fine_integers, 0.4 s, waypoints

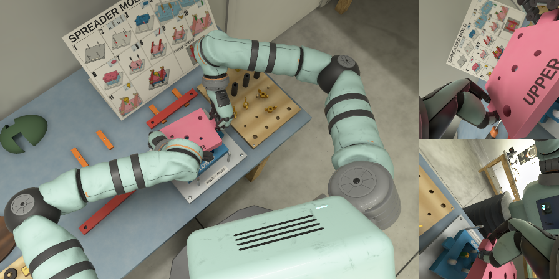R 393 -155 131, 3 35 -94, -100 6 -1, 9, tips 12 26 104, 12 56 105, 6 38 53. L 402 17 133, 3 27 -96, -100 7 -1, 9, tips 13 -23 105, 13 -53 106, 6 -37 53. Base. Camera 107 45 959, 29 -18 -94, -55 -84 0
39348,-15536,13086,-19623,20747,3369,860,1228,2554,10405,1250,5561,10468,562,3787,5253,40174,1675,13279,-20018,21336,2625,931,1304,-2296,10450,1299,-5283,10571,558,-3692,5314,0,0,0

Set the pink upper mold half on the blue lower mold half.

38934,-17355,10233,-21110,19475,3667,0,1477,5357,9205,1807,2781,9180,561,3692,5335,37392,-285,10459,-21524,19945,2920,0,1603,-5361,9169,1883,-2210,9050,553,-3694,5306,-32,-1,-3
